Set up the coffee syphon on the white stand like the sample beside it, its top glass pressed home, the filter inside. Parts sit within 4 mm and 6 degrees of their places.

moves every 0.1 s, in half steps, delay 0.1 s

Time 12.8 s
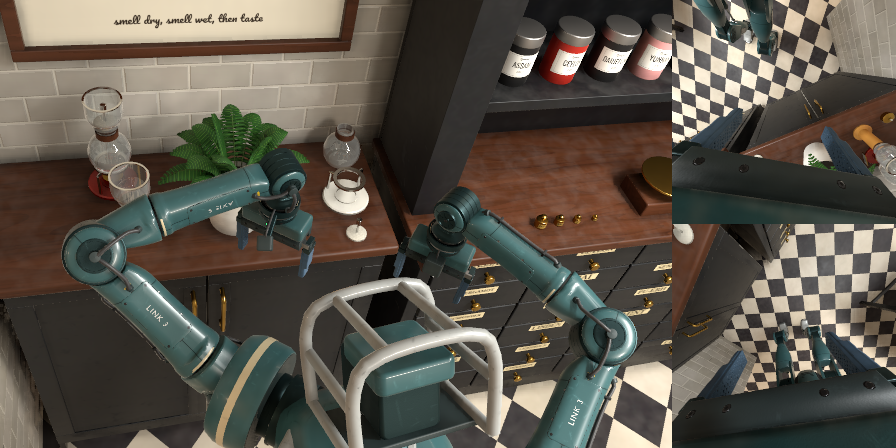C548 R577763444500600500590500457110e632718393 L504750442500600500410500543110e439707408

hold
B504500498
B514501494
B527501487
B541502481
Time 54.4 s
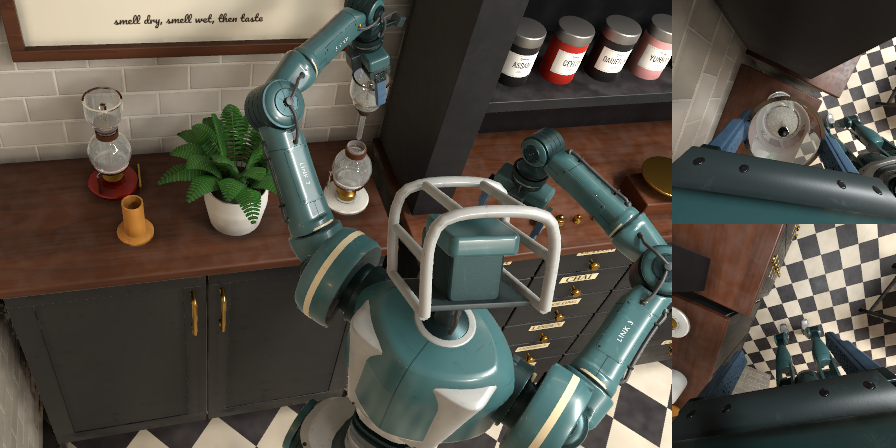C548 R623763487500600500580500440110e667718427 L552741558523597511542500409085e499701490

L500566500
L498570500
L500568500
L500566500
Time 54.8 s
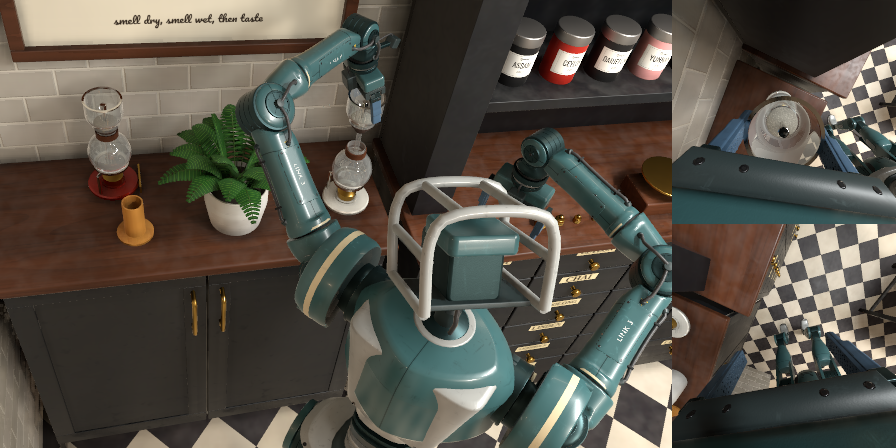C548 R623763488500600500580500440110e667718427 L552755558523597511542500409085e495705491

L500560500
L498546500
L500530498
L500518498
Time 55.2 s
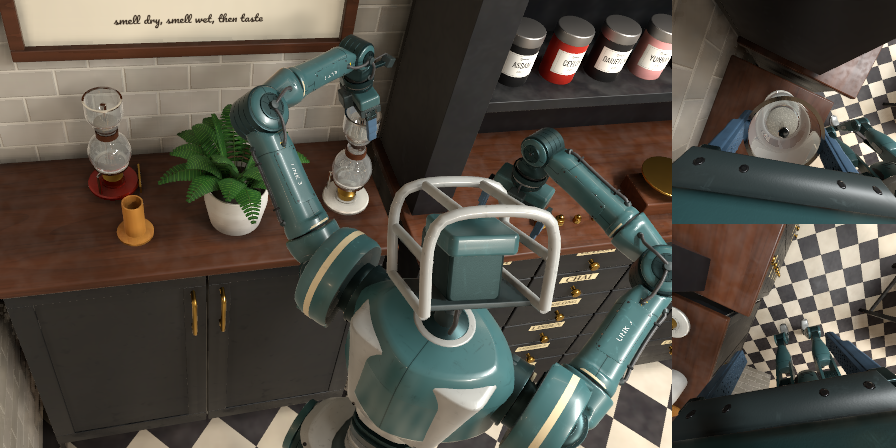C548 R623763488500600500580500440110e667718427 L552766558524597511542500409085e493709493

L500514500
L500508500
hold
hold
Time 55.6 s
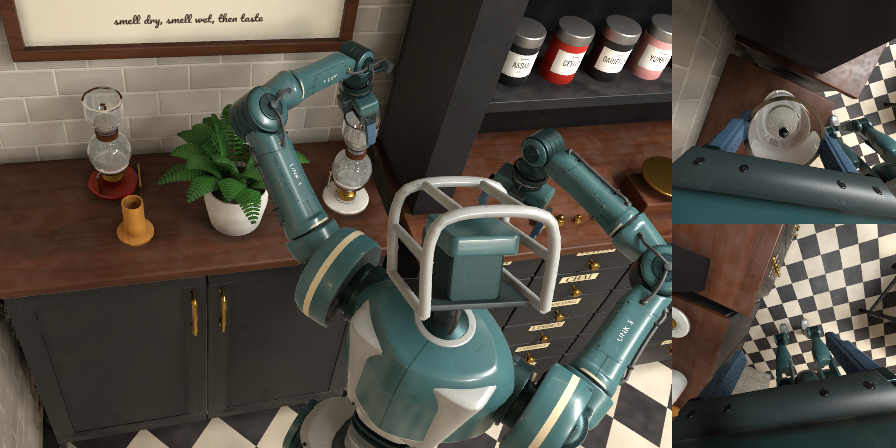C548 R623763488500600500580500440110e667718427 L552769558523597511542500409085e492710494

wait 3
L500502500
L500508500
L500512500
L500510500
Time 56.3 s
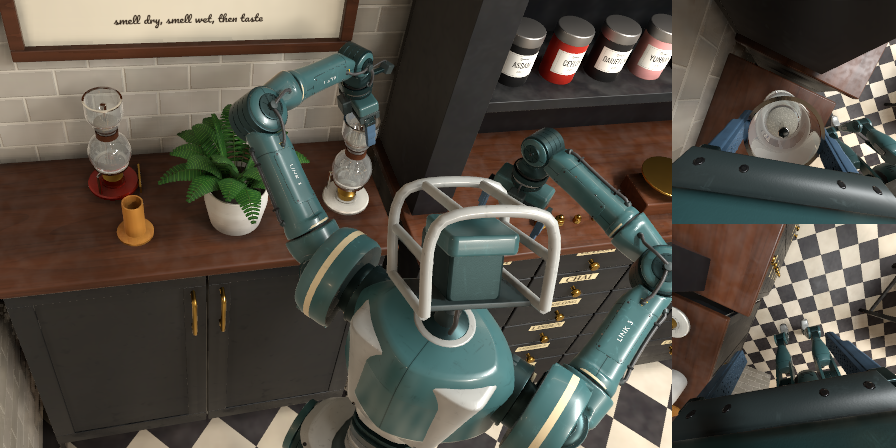C548 R623763487500600500580500440110e667718427 L552770558524597511542500409085e492710494

L498512500
L498518500
L498522500
L498526500498500502500
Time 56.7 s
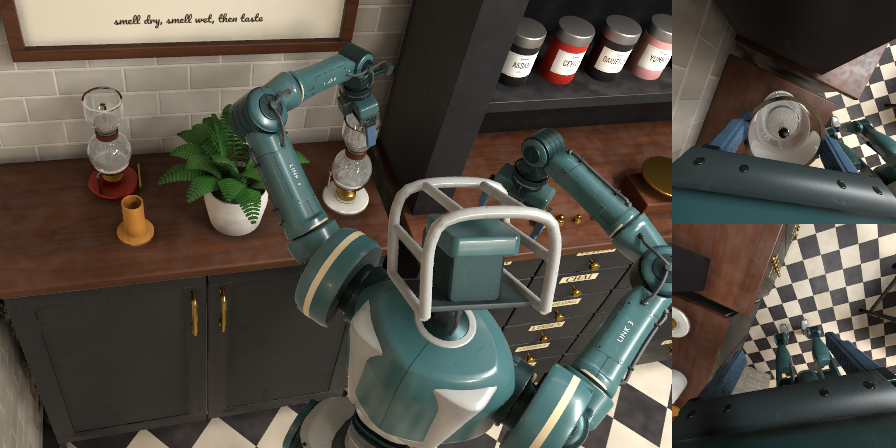C548 R623763487500600500580500440110e667718427 L553770558524596512542501409085e492710494

L496530501
L496536501
L496538499
L498502502498500500500
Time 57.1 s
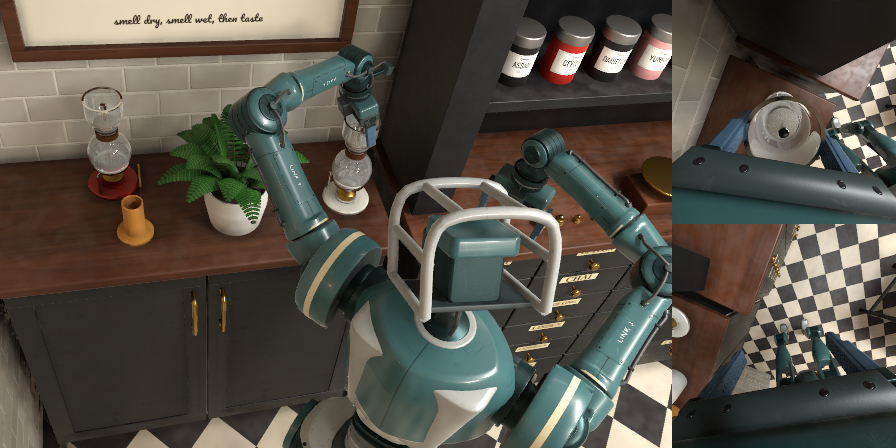C548 R623763487500600500580500440110e667718427 L553771558524596513542501409085e492710494

L498498500496500501500
L500498500
hold
hold
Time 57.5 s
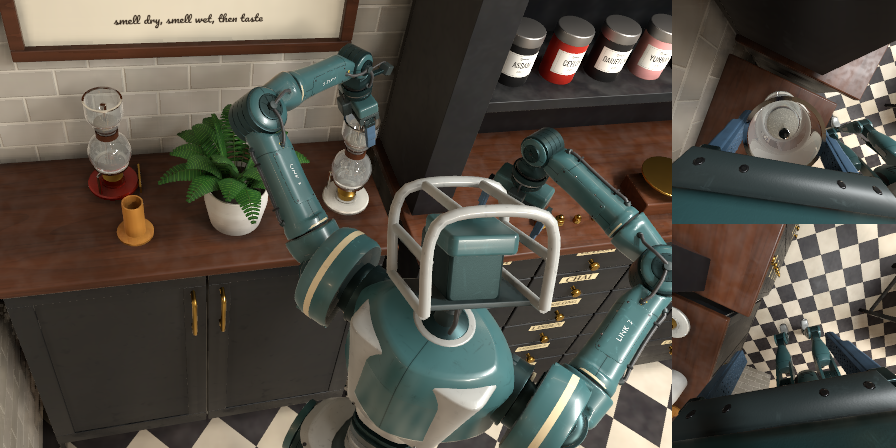C548 R623763488500600500580500440110e667718427 L553771558524596512542501409085e492710494

hold
L496494497498500502500
L497490495
L499488496
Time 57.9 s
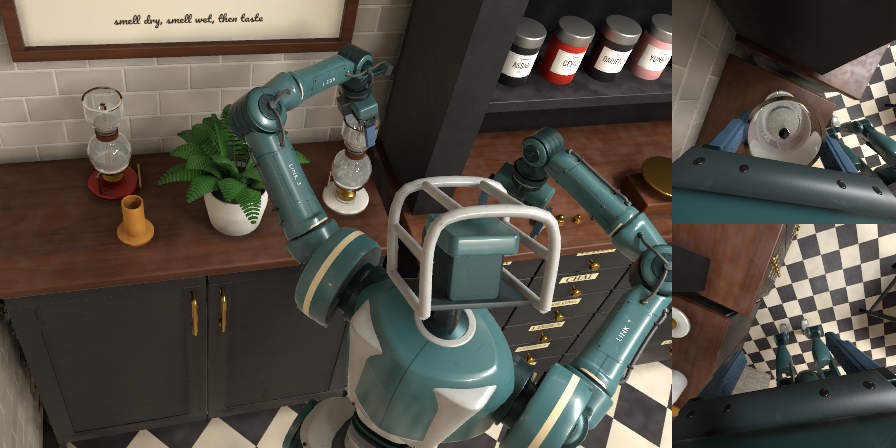C548 R623763488500600500580500440110e667718427 L552771558524596512542501409085e492710494

L498490498
L500494498
L500496500
hold
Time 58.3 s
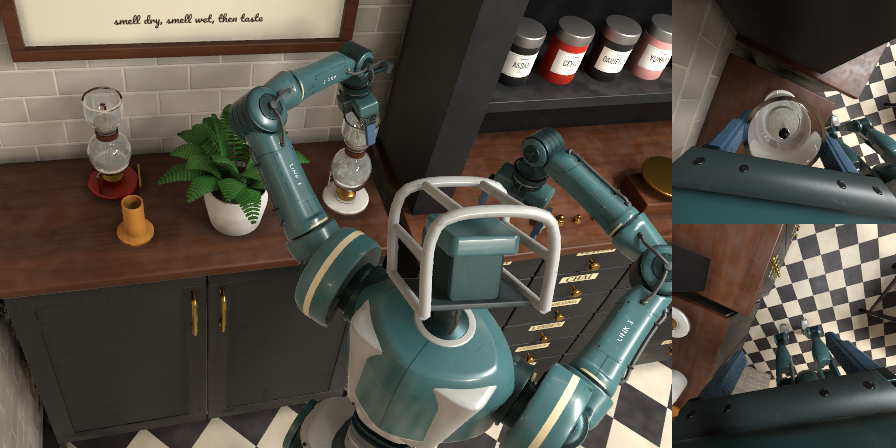C548 R623763488500600500580500440110e667718427 L552769558523597511542500409085e492710493

hold
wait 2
L500502498
L500508498500500500519
hold
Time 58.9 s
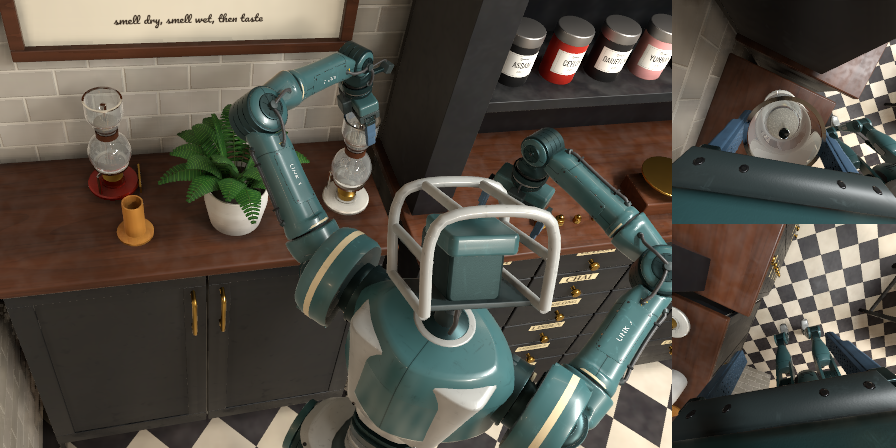C548 R623763488500600500580500440110e667718427 L552770558523597511542500409085e492710494

hold
hold
hold
hold
L500498500
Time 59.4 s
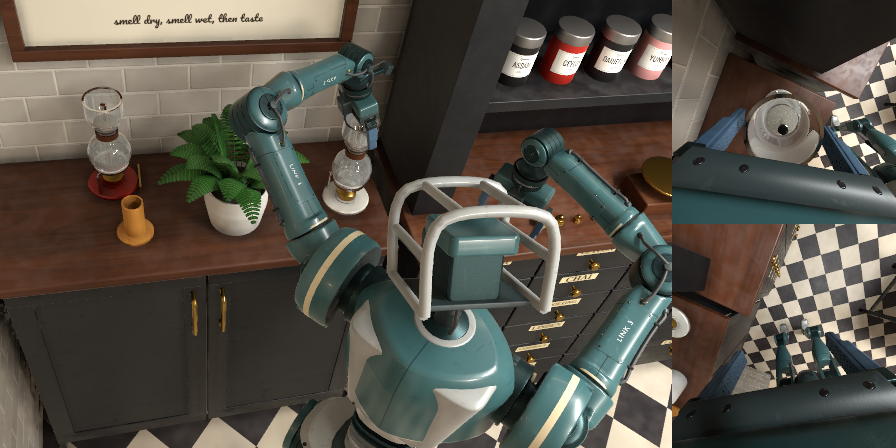C548 R623763487500600500580500440110e667718427 L552770558523597511542500409104e492710494

L496486499
L492472497
L489452494
L485440492
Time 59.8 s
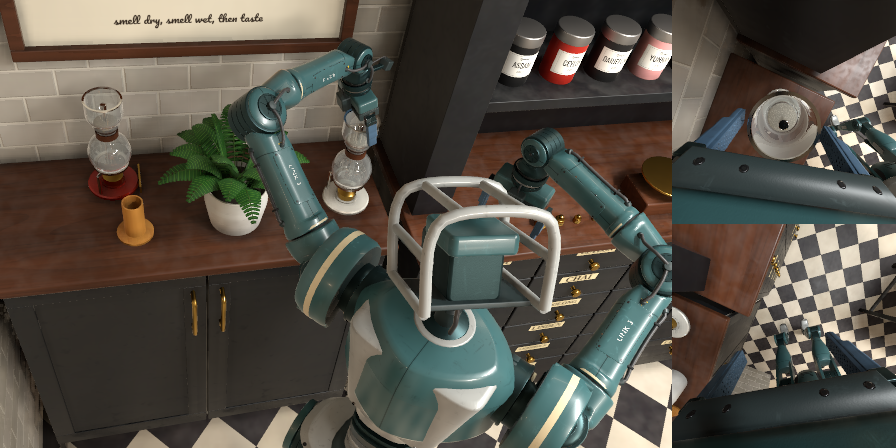C548 R623763488500600500580500440110e667718427 L551766557523597511542500409104e492709493

L487440490
L490452486
L495466481
L498476471
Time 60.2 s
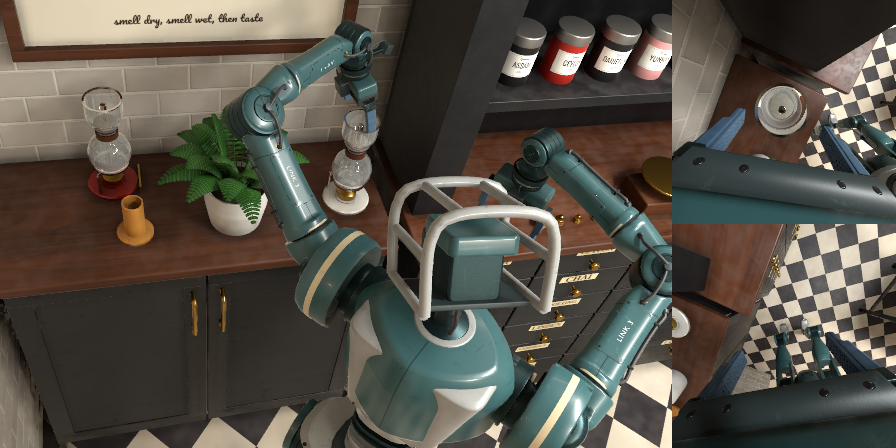C548 R623763487500600500580500440110e667718427 L549755555523597511542500409104e491707489

L502482456
L506484442
L509486435
L509488437
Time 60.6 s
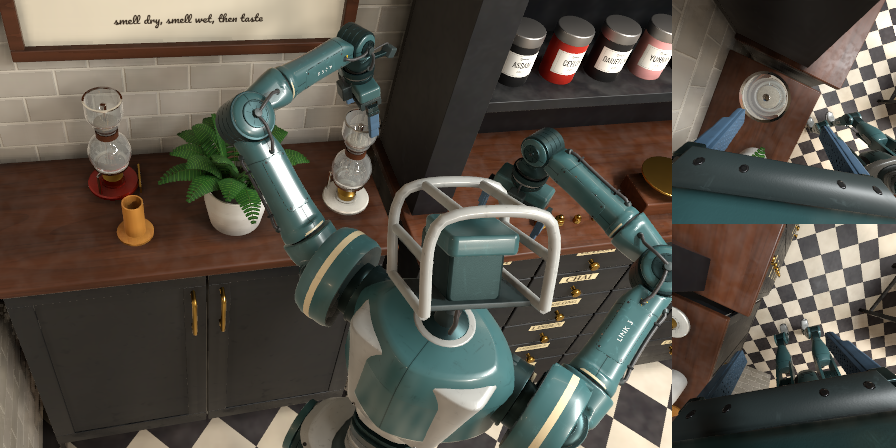C548 R623763487500600500580500440110e667718427 L549751545523597511542501409104e487705484

L507492452
L504494472
L502498488
hold
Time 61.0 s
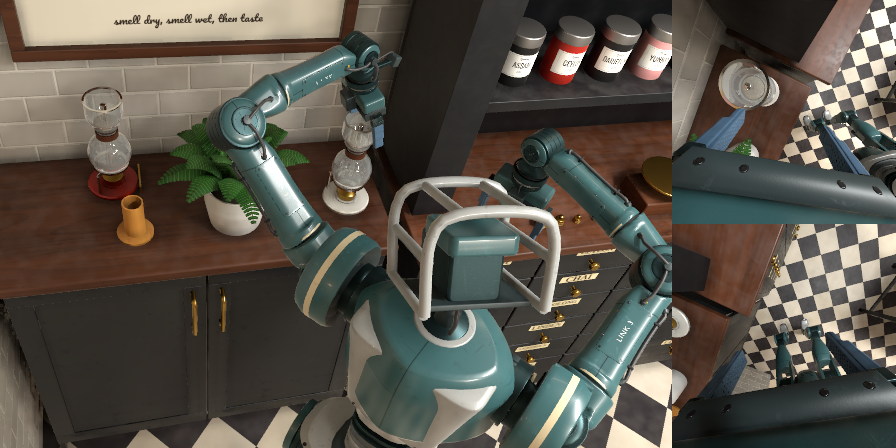C548 R623763487500600500580500440110e667718427 L550749536523597511542501409104e483704479

hold
hold
hold
hold
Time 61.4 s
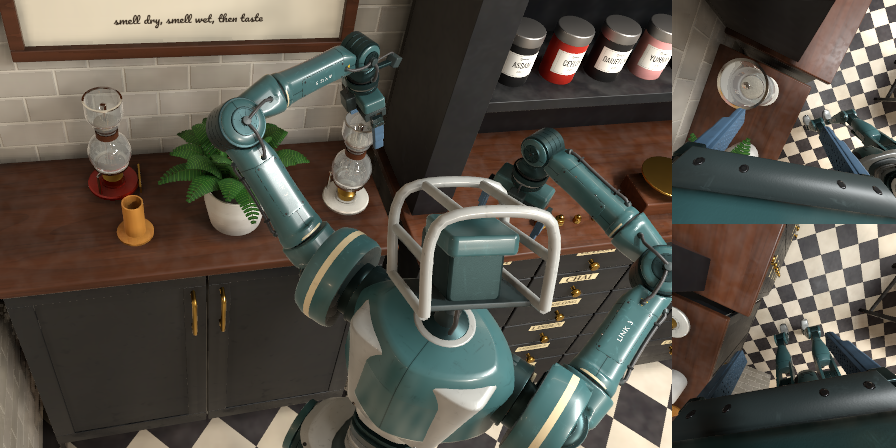C548 R623763487500600500580500440110e667718427 L550749536523597511542500409104e483704479

hold
hold
hold
hold
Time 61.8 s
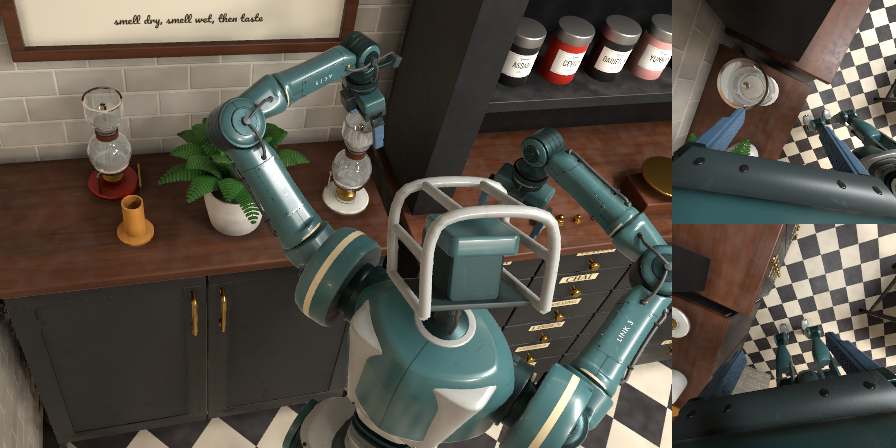C548 R623763487500600500580500440110e667718427 L550749536523597511542500409104e483704479

done
